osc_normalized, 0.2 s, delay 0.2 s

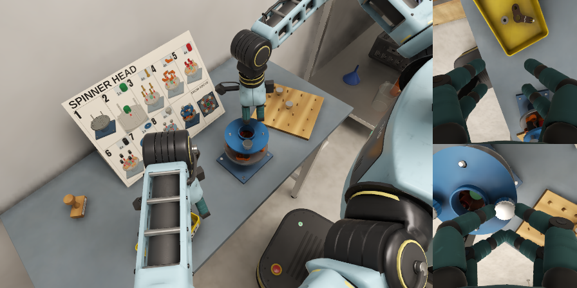R 404 -38 157, -7 -5 -100, 57 -82 0, 17, tips 17 -16 129, 19 17 130, -19 5 126, -19 -4 125. L 386 275 175, 0 0 -100, 91 -42 0, 46, tips 19 31 131, 19 -31 131, -19 -32 131, -19 31 131. Base. Camera 184 406 739, 36 -44 -82, -82 -57 -5

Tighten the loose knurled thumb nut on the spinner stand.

[0.000, 0.001, 0.031, 0.000, 0.000, 0.000, 0.52, -0.002, -0.020, 0.001, 0.000, 0.018, 0.001, 0.000, 0.012, 0.002, 0.000, -0.019, 0.003, 0.000, 0.000, 0.000, 0.000, 0.000, 0.000, 0.18, 0.000, 0.000, 0.000, 0.000, 0.000, 0.000, 0.000, 0.000, 0.000, 0.000, 0.000, 0.000, 0.000, 0.000, 0.000]
